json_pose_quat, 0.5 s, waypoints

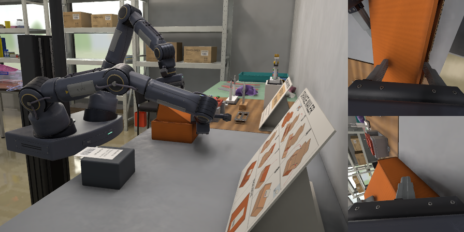R 587 128 871, -37 78 -50, 22 -45 -86, 0. L 454 160 944, 20 4 -98, -96 -17 -20, 81. Base. Camera 994 -978 1195, -42 88 -24, 90 43 1
{"right": {"position": [0.587, 0.128, 0.871], "rotation": [0.487, -0.845, -0.193, 0.111], "gripper": 0.000}, "left": {"position": [0.454, 0.160, 0.944], "rotation": [0.078, -0.763, 0.639, -0.063], "gripper": 0.081}, "base": [0.000, 0.000, 0.000]}

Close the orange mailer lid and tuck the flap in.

{"right": {"rotation": [0.486, -0.845, -0.193, 0.112]}, "left": {"position": [0.443, 0.158, 0.928], "rotation": [0.062, -0.764, 0.641, -0.049], "gripper": 0.105}}
